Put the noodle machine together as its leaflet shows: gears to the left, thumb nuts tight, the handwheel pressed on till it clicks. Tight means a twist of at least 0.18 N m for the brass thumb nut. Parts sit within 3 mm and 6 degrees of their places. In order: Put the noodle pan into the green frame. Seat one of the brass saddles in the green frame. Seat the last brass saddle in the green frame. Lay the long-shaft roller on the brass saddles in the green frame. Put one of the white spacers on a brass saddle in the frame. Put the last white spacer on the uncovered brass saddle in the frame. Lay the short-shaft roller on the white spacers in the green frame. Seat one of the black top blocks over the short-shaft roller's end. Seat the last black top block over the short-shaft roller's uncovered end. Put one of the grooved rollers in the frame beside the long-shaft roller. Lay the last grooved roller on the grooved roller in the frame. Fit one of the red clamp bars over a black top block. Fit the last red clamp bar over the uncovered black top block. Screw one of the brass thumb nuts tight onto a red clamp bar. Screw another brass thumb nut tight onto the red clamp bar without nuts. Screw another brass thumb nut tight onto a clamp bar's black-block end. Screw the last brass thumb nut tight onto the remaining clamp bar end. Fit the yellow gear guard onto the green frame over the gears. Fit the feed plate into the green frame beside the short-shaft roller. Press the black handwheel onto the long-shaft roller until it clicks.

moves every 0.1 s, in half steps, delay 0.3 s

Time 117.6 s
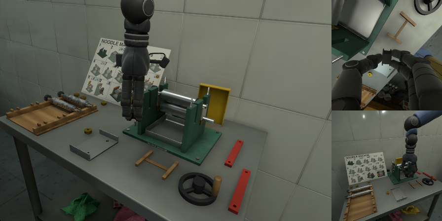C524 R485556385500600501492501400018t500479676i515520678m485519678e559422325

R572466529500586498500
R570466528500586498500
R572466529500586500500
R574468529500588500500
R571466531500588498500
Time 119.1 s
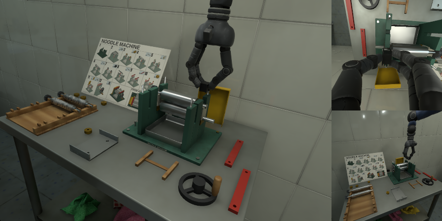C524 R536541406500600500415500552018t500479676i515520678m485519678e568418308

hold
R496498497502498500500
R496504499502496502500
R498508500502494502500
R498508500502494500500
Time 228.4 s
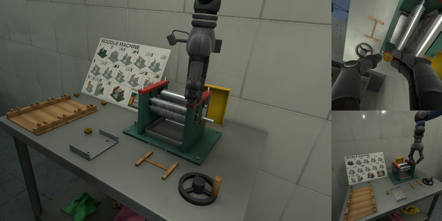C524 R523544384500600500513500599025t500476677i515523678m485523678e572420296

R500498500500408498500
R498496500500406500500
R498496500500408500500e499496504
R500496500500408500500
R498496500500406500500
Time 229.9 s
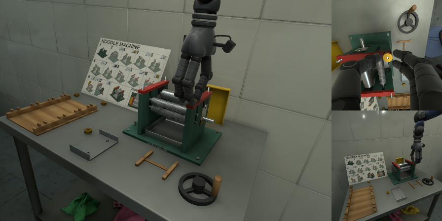C524 R523544386500600500435500424028t500474677i515525678m485525678e571417298

R496496499502404500500
R495498497500404500500
R495496497500404500500e499494504
R496496497500402500500
R496496497502404500500
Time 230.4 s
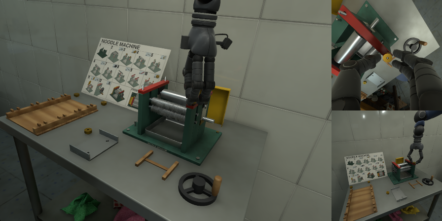C524 R523544386500600500529500404028t500474677i515525678m485525678e571417298

R497498495500404500500
R497498495500406500500e499494504
R497496495500406500500
R496496497502410500500
R499498496500418500500
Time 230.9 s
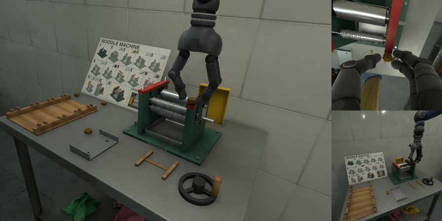C524 R523544385500600500594500465028t500474677i515525678m485525678e571416298

R499496496500442500500
hold
R498496498500496500500
hold
hold
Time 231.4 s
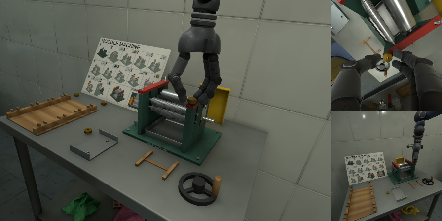C524 R523544385500600500595500531028t500474677i515525678m485525678e571415298

R496498497
hold
R497498495
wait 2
Rt500501500m500499500
R498498498t500505500i500496500m500495500
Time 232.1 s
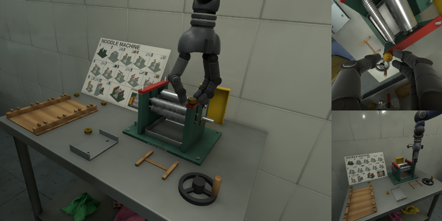C524 R523544384500600500594500533028t500474677i515525678m485525678e571415298

R498500500500504498500e499496504
R498500500t500505500i500496500m500495500
R498498500500506500500t500505500i500496500m500495500
R498496500500514500500t500501500i500496500m500495500
R498496500502528500500i500496500m500495500
R498498500502556500500i500500501m500495500
R498498500500582500500t500505498i500499499m500498499
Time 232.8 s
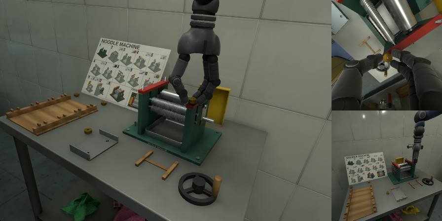C524 R523545385500600500595500530018t500479677i515520678m485519678e571414299

R498496500500594500500t500509497i500497499m500496498e499502504
R498496500500596500500t500512496i500494497m500494497
R498496500500596500500i500494498
R500496500500596500500i500493498m500493497
R502496498500596500500
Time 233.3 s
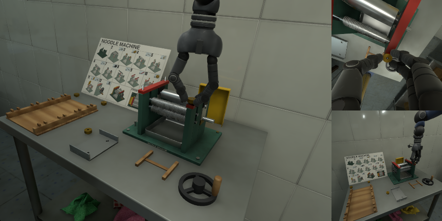C524 R523545385500600500596500473015t500480677i515518678m485516678e571415299

R502494498500596500500e500500502
R500496498498596500500i500494498
R500496498498596500500
R501494496500596498500
R501494496500594498500
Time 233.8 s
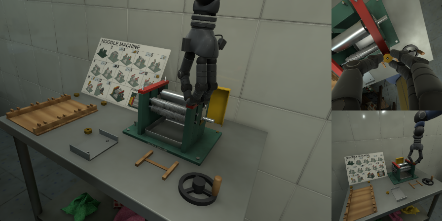C524 R523545385500600501538501407013t500481677i515517678m485516678e571416298

R501496496500596500500e500502500
R501496494500596500500
R501494494500596500500
R501494494500596500500
R499496494500596500500e500504498
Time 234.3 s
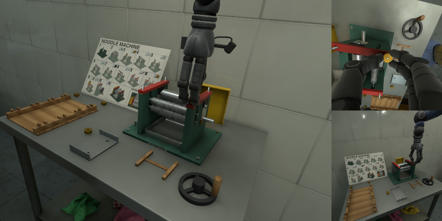C524 R523545386500600500450500413013t500481677i515517678m485516678e571418298

R499494494500594500500
R499494494500594500500
R497496493500596500500
R497494493500596500500e500500500
R497494493500596500500
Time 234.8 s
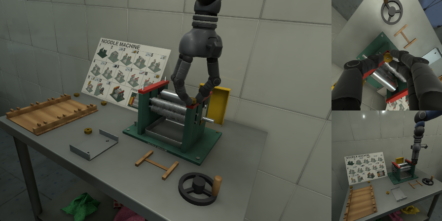C524 R524545385500600501401500486013t500481677i515517678m485516678e572419297

R497494495500596500500
R497494495500594500500
R495494495500596500500e500502500
R495494497500596502500
R495494497500596502500
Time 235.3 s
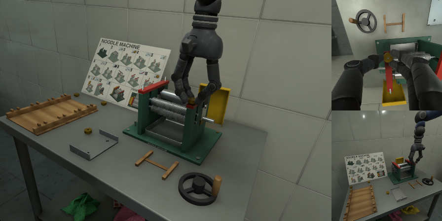C524 R524545384501600501428500569013t500482677i515518678m485517678e572420296

R495494497500594500500
R496494499500596500500e500500502
R496494499500594500500
R496494499500586500500
R496494499500574500500
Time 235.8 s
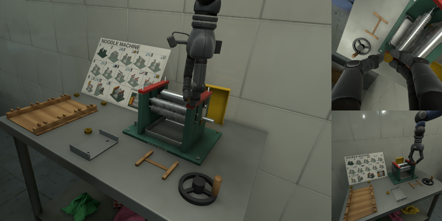C524 R523545384500600500510500599013t500482677i515518678m485517678e572421295

R498494500500542500500
hold
hold
Rt500508497m500492497
R498494498500494498500t500504499i500497499m500496499
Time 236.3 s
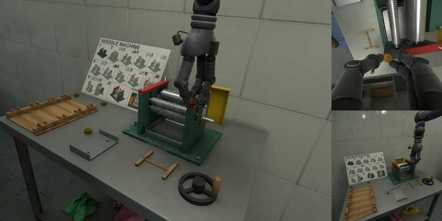C524 R523545384500600500572500570013t500482677i515518678m485517678e572422296

R500494500500484500500t500499500i500501500m500501500
R500492498500452500500t500499500i500502500m500502500
R500490498500420500500t500498500i500503500m500504500e500494502
R501492496500406500500t500497499i500504500m500505500e500492502
R500494498500404500500t500494499i500506500m500507500e500494502
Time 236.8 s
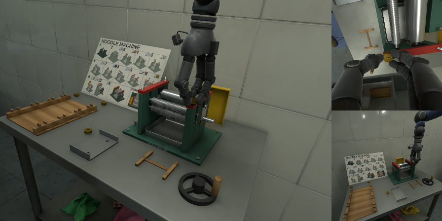C524 R523545384500600500568500573014t500480677i515518678m485516678e572422296

R498496498500404500500i500504500m500505500
R498496498500404500500t500497500
R498498498500404498500
R500496498502404498500e500496500
R498496500500404500500
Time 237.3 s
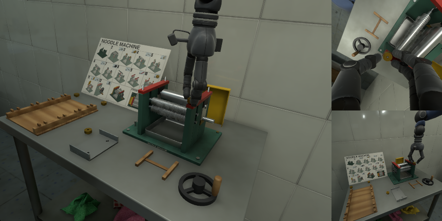C524 R524544384500600500491500600028t500474676i515524678m485524678e572420296

R498496500500404500500
R498496500500404500500
R500496500500404500500e499494504
R498496502500404500500
R498496502500406500500
